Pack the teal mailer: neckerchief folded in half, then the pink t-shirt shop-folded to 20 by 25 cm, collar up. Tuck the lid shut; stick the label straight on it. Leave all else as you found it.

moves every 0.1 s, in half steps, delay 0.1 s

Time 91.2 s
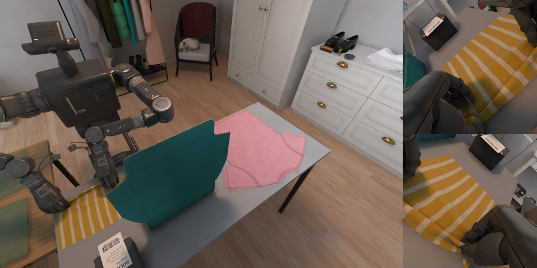C545 R355694340503600504571500430000t515542625i522552626m504550625r488547622l473549609e270603354 L390694366497600495463503593038t515480625i521427625m504427625r488426622l472425609e454641427

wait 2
Lt500498500i500501500m500501500r500501500l500502500
L502498502t500494500i500505500m500505500r500505500l500506500
L502498500
L504498499t500495500i500505500m500505500r500505500l500505500
L504498497t500495500i500505500m500505500r500505500l500505500
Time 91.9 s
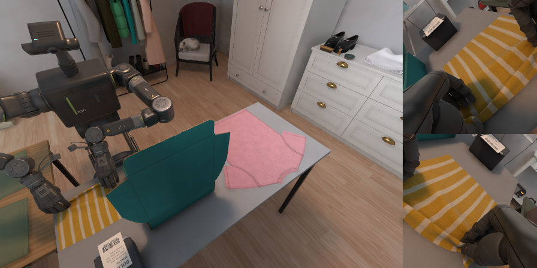C545 R355694340503600504571500430000t515542625i522552626m504550625r488547622l473549609e269603354 L390694366497600495463503593028t515475625i521431625m504432625r488431622l472430609e454641427

L504498497t500495500i500505500m500505500r500505500l500505500
Lt500495500i500506500m500505500r500505500l500505500
L502498498t500495500i500506500m500505500r500505500l500505500
L504498499t500495500i500506500m500505500r500505500l500505500
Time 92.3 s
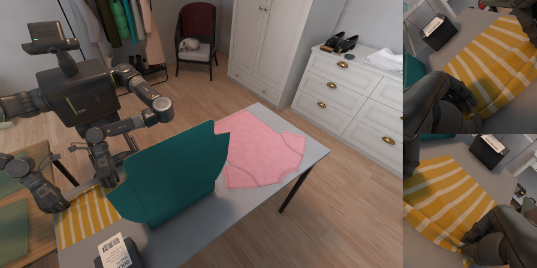C545 R355694340503600504571500430000t515542625i522552626m504550625r488547622l473549609e269603354 L391694365497600495463503593016t515469625i521438626m504438625r488437622l472436609e454641428

L504498499t500495500i500506500m500505500r500505500l500505500
L504498499t500495500i500506500m500505500r500505500l500505500
L502498496t500495500i500506500m500505500r500505500l501505500
L502498496t500495500i500506500m500505500r500505500l501505500
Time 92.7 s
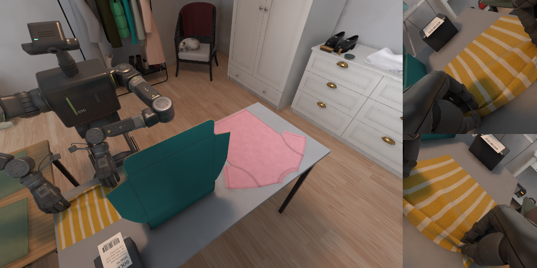C545 R355694340503600504571500430000t515542625i522552626m504550625r488547622l473549609e269603354 L392694364497600495463503593004t515463625i521445626m504444625r488443622l472442609e454641428

L502500498t500494500i500507499m500505500r500505500l500505500
L502502502t500493499i500506498m501505500r500505500l500505500
Lt500492499m501506500r500505500l500505500
R502498502 Lt500493498m500502499r500505500
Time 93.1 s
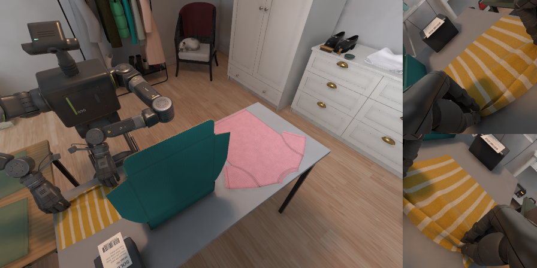C545 R355694340503600504571500430000t515542625i522552626m504550625r488547622l473549609e270603354 L392694364497600495463504593000t515462626i522449626m504448626r488449622l472448609e454641428

Lt501484495i498508497m500504498
Lt502475491i498512495m500506496
Lt503472489i498513494m501507496
hold
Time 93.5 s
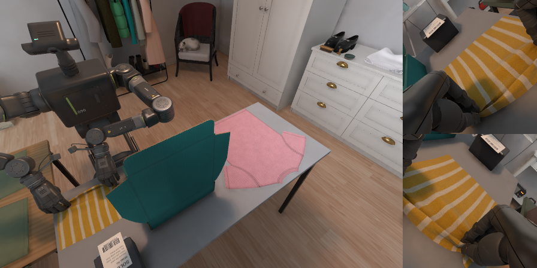C545 R355694340503600504571500430000t515542625i522552626m504550625r488547622l473549609e270603354 L392694364497600495463504593000t515462626i522451625m504450625r488453622l472451609e454641428

hold
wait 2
R500490500 L502496500
R502482498 L502488498
R504476497 L505478495
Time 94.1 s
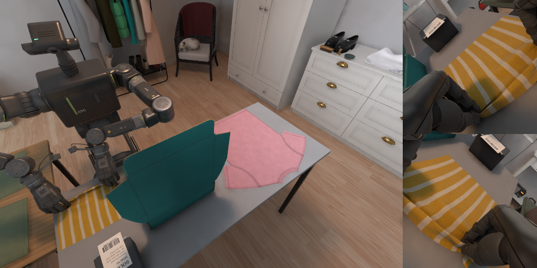C545 R355693339503600504571500430000t515542625i522552626m504550625r488547622l473549609e269602355 L392694363497600495463503593000t515462626i522451625m504450625r488453622l472451609e454640428

R504472497 L505474495
R505472493 L507472491
R505472491 L509472489
R508474487 L512472483
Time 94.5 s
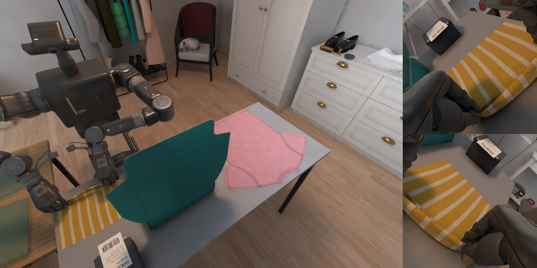C545 R356689338504600504571500430000t515542625i522552626m504550625r488547622l473549609e270598356 L393689362497600495463503593000t515462626i522451625m504451625r488453622l472451609e455638427

R510476483 L515474480
R515476478 L515476476
R517476476 L518476472
R520480472 L518480470e499482496
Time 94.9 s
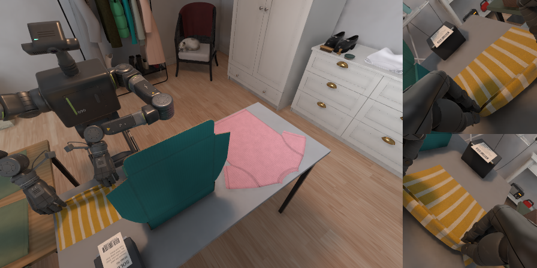C545 R359684334503600504571500430000t515542625i522552626m504550625r488547622l473549609e273594357 L396684357497600495463503593000t515462626i522451625m504451625r488453622l472451609e455635427

R520484470 L522484469
R520492468 L522494469502500502500
R520500468 L522500469
R518508470 L520508468502502502500
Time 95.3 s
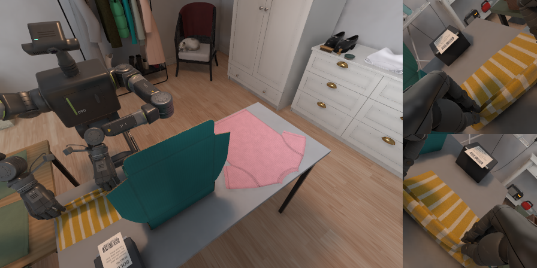C545 R362682327503600504571500430000t515542625i522552626m504550625r488547622l473549609e279591356 L400682350496600496463502593000t515462626i522451625m504451625r488453622l472451609e454634426

R518512472 L518512468502500500500
R517512474 L518516470502500500500
R515514476 L515516474502500500500
R512516481 L517518480
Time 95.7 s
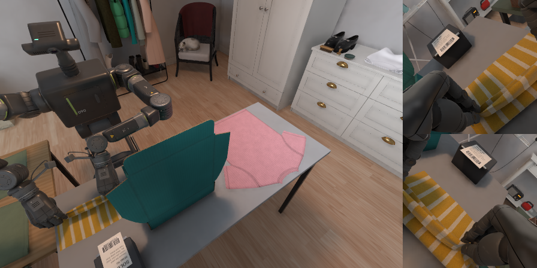C545 R366685321503600504571500430000t515542625i522552626m504550625r488547622l473549609e285592353 L404685343495600498464500593000t515462626i522451625m504451625r488453622l472451609e452635425

R512518485 L514518484
R510518487498502498500 L512520485
R508516487 L508518487
R505516491 L507518491
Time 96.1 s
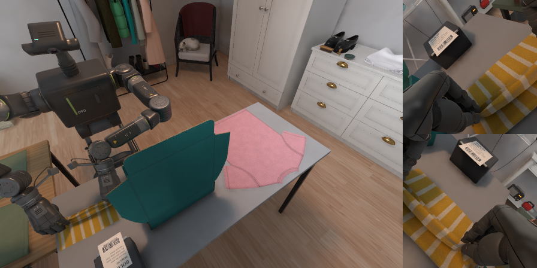C545 R368689318504600504571500430000t515542625i522552626m504550625r488547622l473549609e287595351 L406689340495600498464500593000t515462626i522451625m504451625r488453622l472451609e451638424

R505514493 L507516493
R504508499 Le496500498
hold
L500496502
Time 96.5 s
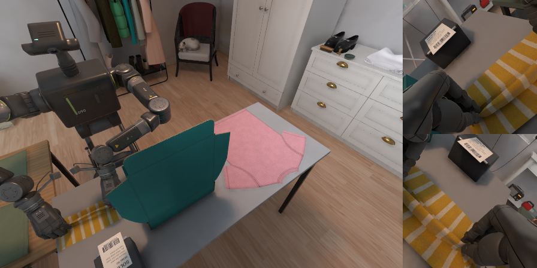C545 R369692316504600503571499430000t515542625i522552626m504550625r488547622l473549609e288597350 L407692338495600498464500593000t515462626i522451625m504451625r488453622l472451609e451638424

R500498502
hold
hold
L502498500m500505498
R502496500t506538477i497478489m501493495r499505501l498506501 L502496498t502481494i498505498m500499500r499494501l498495501
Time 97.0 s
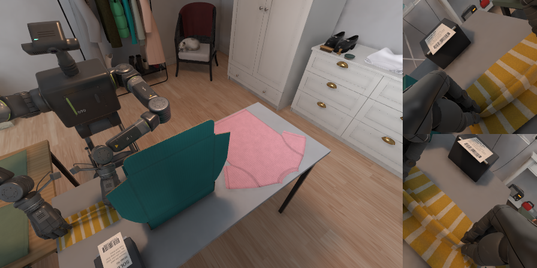C545 R369692316504600503571499429000t515542625i522552626m504550625r488547622l473549609e289597350 L407692338495600498464500593000t515462626i522451625m504451625r488453622l472451609e451638424

R504496499500500502500t502507495i499502499m500512500r499518502l496518502 L502496498t501503498i500485502m500484501r498480501l497482502
R504496497t500476500i499522500m500527500r499526500l499529500 L502496498t500521499i501472501m500471501r498470500l500470501
Rt500468500i499527499r500526499 L502496498t501528499i499474500m500476500r500476500l501474500
R502498498t501467501i499526498m500520500r501516498l502514499 L502496498i499480498m500483499r502489499l502486499
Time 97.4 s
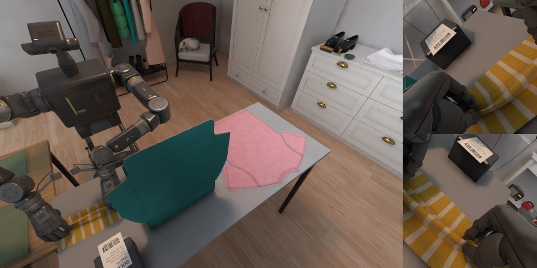C545 R370691315503600503571500430016t515535624i521563626m504567625r486568623l470571611e290596350 L408692337495600498464500593024t515471625i523433627m504431626r486430623l470428611e450638424

R504498499t500485500i500512499r501509499l502508499 L502496498t500510499r502493499l502493498
R504498499t500497500i500503500m500504500e502508496 L502496496i499497500
R504496499e499512496 Li500499500m500499500
R502496498e497514496 L502496498l500499500
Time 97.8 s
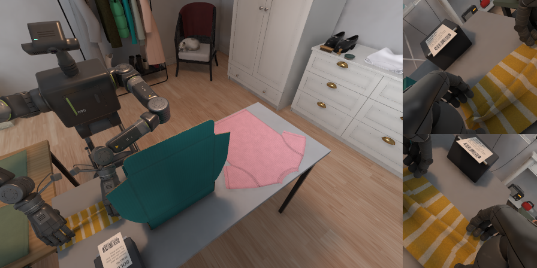C545 R370692315503600503571500430054t515512624i521581625m504581625r487580622l472582610e290597349 L408692336495600498464500593052t515487624i521419625m504420625r488420622l473418609e450638423

R502496498t500501500i500499500e498506498 L502496498
R502496498e500504498 L504496497
R504496499 L502498498
L502498498
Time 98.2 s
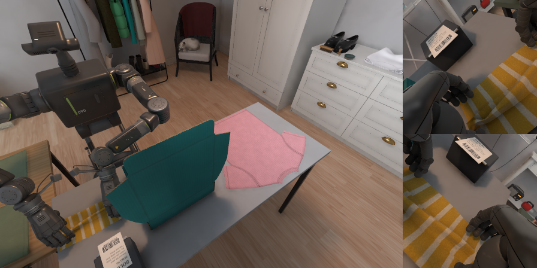C545 R371691314504600503571500430052t515513624i521580625m504581625r487581622l473582609e290598349 L409692335495600498464500593052t515487624i521419625m504420625r488419622l472417609e450638423

R504498501 L502498498
R504496499500498500500 L502496496
R504496499 L502496498
R504496499500500500500 L502496498
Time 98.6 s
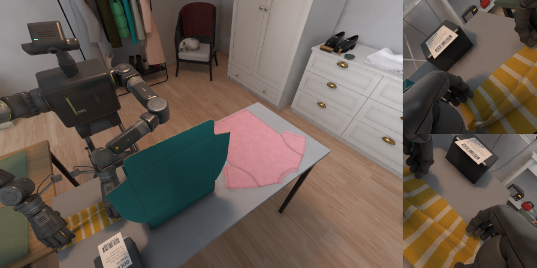C545 R371691313503600504571500430052t515513624i521580625m504581625r487581622l473582609e291598349 L409692334495600498464500593053t515487624i521419625m504420625r488419622l472417609e449638423

hold
hold
L502498502
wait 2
R499490504t500506500i500494500m500495500r500494500l500495500 L499490504t500494500i500506500m500505500r500506500l500505500
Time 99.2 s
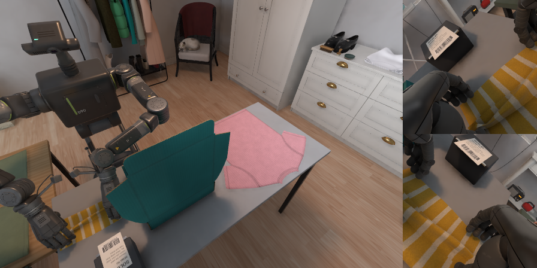C545 R372691313503600504571500430052t515513624i521580625m504581625r487581622l473582609e291598349 L409692334495600498464500593053t515487624i521419625m504420625r488419622l472417609e449638423

R497484506t500511500i500489500m500489500r500489500l500490500 L497482506t500488500i500511500m500511500r500511500l500511500
R497478508t500512500i500488500m500488500r500488500l500489500 L495476507t500488500i500512500m500511500r500512500l500511500
R495478509t500503500i500499500m500499500r500495500l500495500 L495476511t500498500i500501500m500499500r500504500l500505500
R495478511t501509498i500496499m500499499r500497500l500496500 L492480513t500492498i499504499m500501499r500503500l500503500
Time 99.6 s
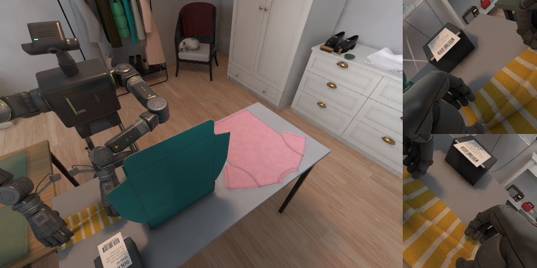C545 R371688313504600504571500430031t515524624i521569625m504570625r487570622l472572609e290596350 L408689334495600498464500593031t515476624i521430625m504430625r488430622l472428609e450636423

R494484515t500502500i500498500m500497500 L490484515t500498500i500503500m500503500l500502500
R492490519498496500500t500503500i500496500m500497500 L486490516500504500500m500504500
R487494523498494498500t500508498i500494499m500496500 L483492520498506500500t500500501m500503501
R484496528498492498500t500499500i500499500m500500501 L479494526498508500500t500494499i500503499m500501500e509494507
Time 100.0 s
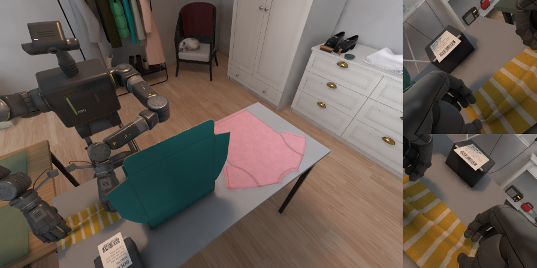C545 R370686316504600503572499431026t515527624i521567625m504569625r487568622l472570609e286595351 L406686337495600498465500594027t515474624i521433625m504431625r488432622l472430609e451636424

R484496530498492498500i500501500m500499500 L476496529496508499500t500499500i499500500m500501500
R486496530498492498500 L478496527496508499500t500501500i500499500m500501500
R487498527498492498500 L481498526498506500500
R489502523 L483502520498504500500
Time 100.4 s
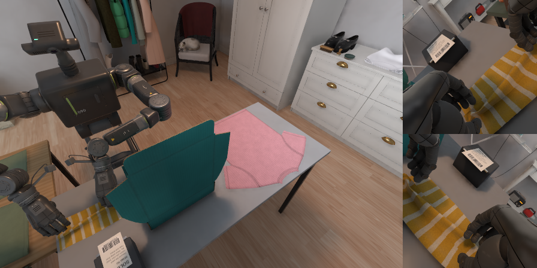C545 R367686321505600502576497435026t515526624i521567625m504568625r487568622l472570609e280596353 L402686342496600496470503595025t515473624i521433625m504432625r488432622l472430609e452635425

R492508519 L486506516
R494512515 L488512515500502500500
R495516511 L492516513
R495518509 L495518511
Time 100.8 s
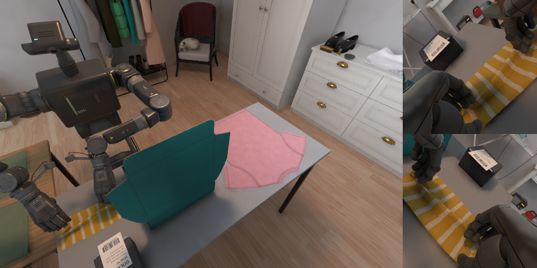C545 R365688324506600502577497436026t515526624i521567625m504567625r487568622l472570609e278599352 L399688345496600495472503596026t515473624i521433625m504433625r488432622l472430609e452637425

R497516508 L495516507
R499508506 L498510504
hold
hold
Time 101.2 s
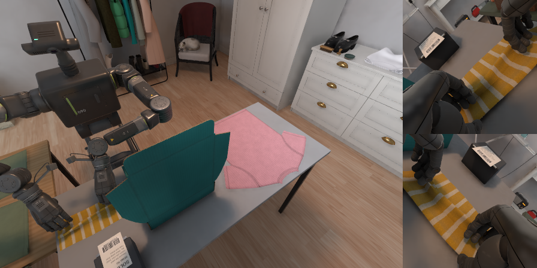C545 R364691325506600502577497436026t515526624i521567625m504567625r487568622l472570609e277601352 L398691346496600496472503596026t515473624i521433625m504433625r488432622l472430609e452639425

hold
R500500502
R500504502 L499502504
R500506502 L499508504
R500506502498500500500 L499510504
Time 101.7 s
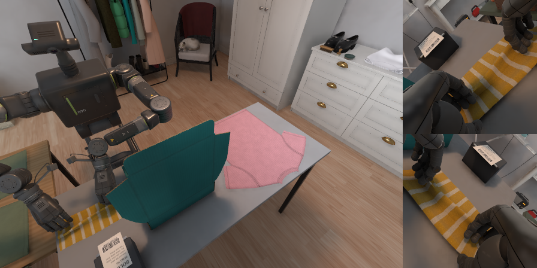C545 R364692325506600502577497436026t515526624i521567625m504567625r487568622l472570609e278601352 L398692346496600496472503596026t515473624i521433625m504433625r488432622l472430609e452639426

R500508502 L502508502
R499510504 L502508502
R500508502 L502508502
R500508502 L500508502
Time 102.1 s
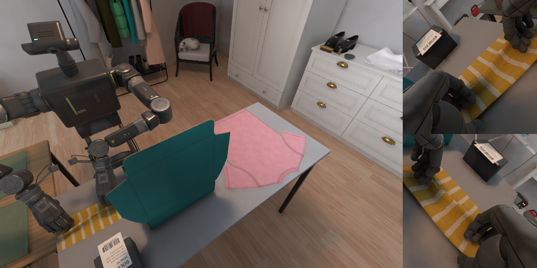C545 R364694325506600501577496436026t515526624i521567625m504567625r487568622l472570609e277603351 L398694346496600496472503596026t515473624i521432625m504433625r488432622l472430609e452641426

R502506502 L500504502
R500498502 L500498502
hold
Rt500500501
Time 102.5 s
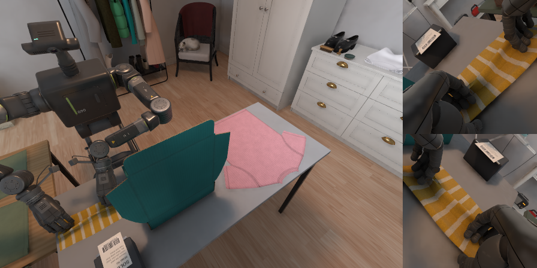C545 R364694325506600502577497436026t515526624i521567625m504567625r487568622l472570609e277604351 L398694346496600496472503596026t515473624i521432625m504433625r488432622l472430609e452641426

hold
hold
Lt500500501
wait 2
R501500504 L500500502
L500502502t501501500
R502502502
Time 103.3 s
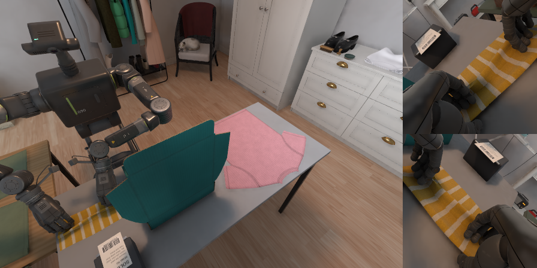C545 R364694325506600501577496436026t515526625i521567625m504567625r487568622l472570609e278604351 L398694346496600496472503596025t515473625i521433625m504433625r488432622l472430609e452641426

R500502502
hold
Rt500501499 Lt501502500
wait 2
Rt500503500i500498500m500497500r500496500l500496500 Lt501497500i500502500m500503500r500504500l500504500
Ri500496500m500496500r500495500l500495500 Lt500496500i500504500m500505500r500505500l500505500
Rt500504500m500496500r500495500l500494500 Lr500505500l500505500
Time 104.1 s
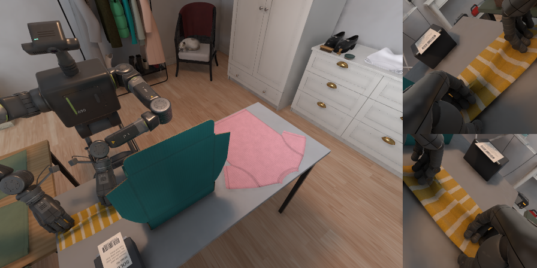C545 R364694325506600502577497436024t515526624i521566625m504566625r487566622l472568610e278604351 L398694346496600496472503596024t515473624i521433625m504434625r488434622l472432609e452641426

Rt500504500i500496500m500495500r500495500l500494500 Lt500495500i500504500m500505500r500505500l500506500
Rt500504500i500496500m500496500r500495500l500494500 Li500504500m500505500r500505500l500506500
Rt500504500i500496500m500495500r500495500l500494500 Lt500495500i500504500m500505500r500505500l500506500
Rt500505500i500496500m500495500r500494500l500494500 L502502502t500495500i500504500m500505500r500506500l500506500
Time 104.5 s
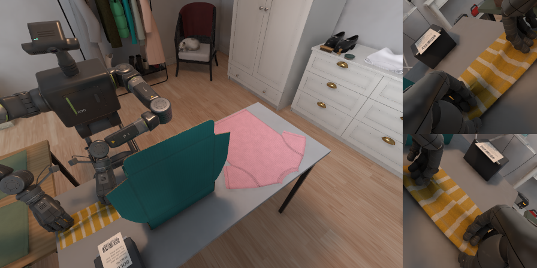C545 R364694325506600502577497436016t515529624i521561625m504561625r487560622l472560610e278604351 L398694346496600496472503596014t515469625i521439625m504441625r488440622l472439609e452641426

Rt500505500i500496500m500495500r500494500l501494500 Lt500495500i500504500m500505500r500505500l500506500
Rt500506500i500496500m500495500r500494500l501494500 Lt500494500i500504500m500505500r500506500l501506500
Rt500506500i500495500m500495500r500494500l500494500 Lt500494500i500504500m500505500r500506500l501506500
Rt500506500i500495500m500495500r500494500 Lt500494499i500505500m500505500r500506500l501505500
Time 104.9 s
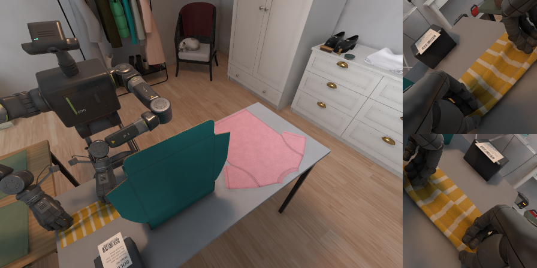C545 R364694325506600502577497436007t515533625i521556625m504555625r487553622l473553610e278604351 L398694346496600496472503596004t515464625i521443625m504447625r488447622l472447610e452641426

Rt500507499i500495500m500495500 Lt500493499i500505500m500505500r500505499
Rt500507500i500495500m500495500 Lt500493500i500505500m500505500
Rt500507500i500495499m500495500 Li500506499m499500500
R500500502t500507500i500494499 Lt500498499i500507499
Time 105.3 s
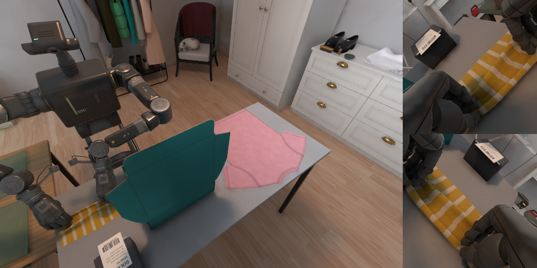C545 R364694325506600501577496436000t515538625i521552626m504549626r487548622l472550610e278604351 L398694346496600495472503596000t515461626i522447626m504451626r488453621l473451610e452641426

Rt500507499i500497499m500499499 Lt500490496i499506498m500504498
Rt501514495i499492497m501496498 Lt501483493i498509496m501506498
Rt501523492i498487495m501494497 Lt502475490i498512495m501508497
Rt502528490i498485494m501492497
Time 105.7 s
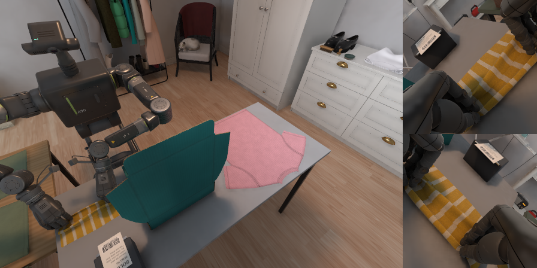C545 R364694325506600501577496436000t515538626i521551626m504548626r487547622l472550610e278604351 L398694346496600495472503596000t515462625i521449626m504452625r488453621l473451610e452641426

hold
R498502502 Lt502474490
hold
hold
Li498512495
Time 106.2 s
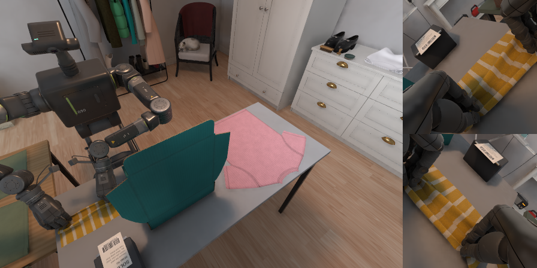C545 R364694325506600501577496436000t515540626i519552626m504548626r487547622l472550610e277604351 L398694346496600495472503596000t515461626i521449626m503453625r488453621l473451610e452641426

Lt502474490
hold
hold
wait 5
R500496500 L504496501
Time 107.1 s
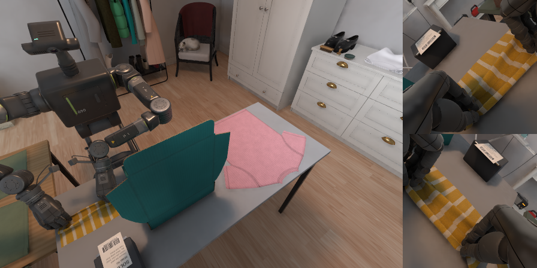C545 R364694325506600501577496436000t515540626i519552626m504548626r487547622l472550610e277604351 L398694346496600495472503596000t514460625i520447626m503452625r488453621l473451610e452641426

R500488498 L504488501
R502478496 L506478499
R504468497 L506468499498498500500
R504460497500500500500 L506460497
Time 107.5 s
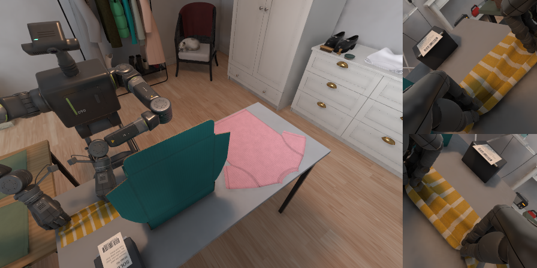C545 R365691324506600502577496436000t515540626i519552626m504548627r487547622l472550610e278601352 L399691345496600495472503596000t514459625i520447626m503452625r488453621l473451610e452639426

R505454495 L506456497
R505452493 L507450495
R507448491 L507450493
R507446491 L507446493e499466496
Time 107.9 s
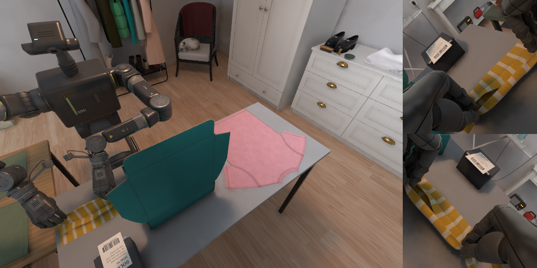C545 R366682322506600502577496436000t515540626i519552626m504548627r487547622l472550610e279593355 L400682344496600495471504596000t514459625i520447626m503452625r488453621l473451610e452635425

R507446491 L509446493
R507446491 L509444493
R507448491 L507448493
R507450493 L507450493
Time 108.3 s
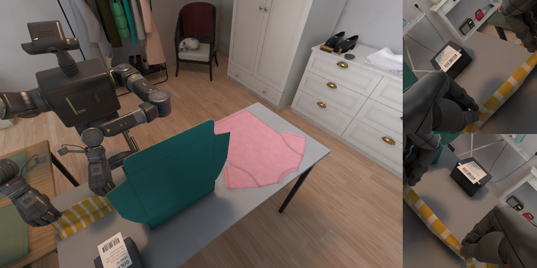C545 R367671320506600502577496436000t515540626i519552626m504548627r487547622l472550610e280586358 L401671342496600495471504596000t514459625i520447626m503452625r488453621l473451610e452629424

R507454493 L507454493
R507460495 L507458495
R505464495 L504464497
R504470497 L504472497
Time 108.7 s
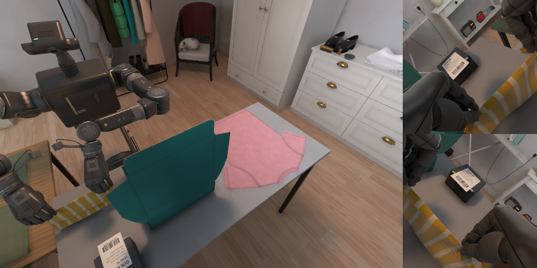C545 R369663318506600502577496436000t515540626i519552626m504548627r487547622l472550610e279585359 L402663340496600495471504596000t514459625i520447626m503452625r488453621l473451610e452625424

R502478496 L504478499
R502486498 L502486500
hold
hold
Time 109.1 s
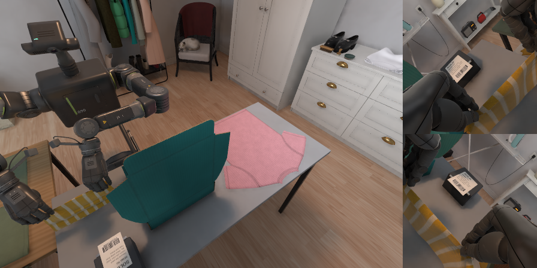C545 R369660317506600502577497436000t515540626i519552626m504548627r487547622l472550610e279584359 L402661339496600495471504596000t514459625i520447626m503452625r488453621l473451610e451623424

hold
hold
hold
hold
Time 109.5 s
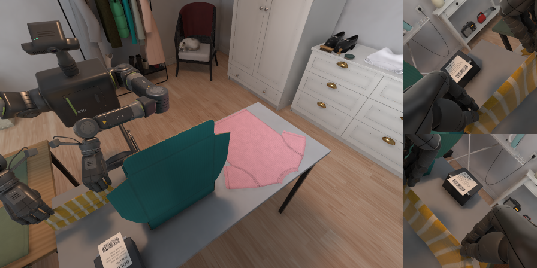C545 R369660317506600502577497436000t515540626i519552626m504548627r487547622l472550610e279584359 L402661339496600495471504596000t514459625i520447626m503452625r488453621l473451610e451623424

R503488504 L504486502
R506476503 L508474503e502482502
R510462503500500500500 L510462501
R514458504 L512458503
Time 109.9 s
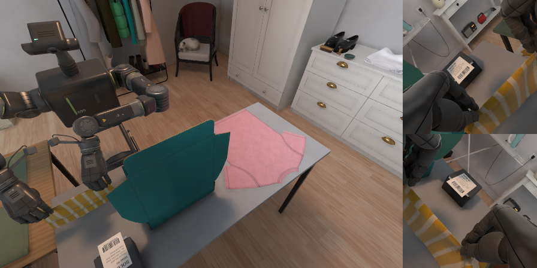C545 R370657317506600502577497436000t515540626i519552626m504548627r487547622l472550610e279584360 L403657339496600495471504596000t514459625i520447626m503452625r488453621l473451610e451621424

R518454504 L514454504500502500500
R520454505 L518454504
R525458507 L524458505
R529464510e519494496 L527464507
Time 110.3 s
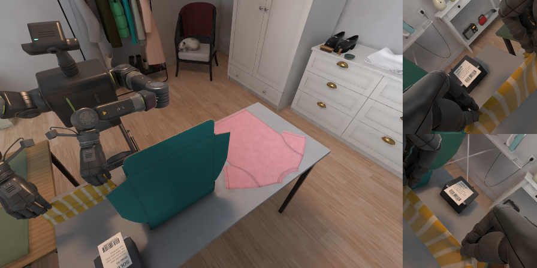C545 R374648318506600502577497436000t515540626i519552626m504548627r487547622l472550610e281581361 L407648339496600495472503596000t514459625i520447626m503452625r488453621l473451610e452617425

R537472513e524504489 L535472510
R544478516e528510483 L543478513
R554484519e537512480 L552482519
R563482524e545512479 L561482524
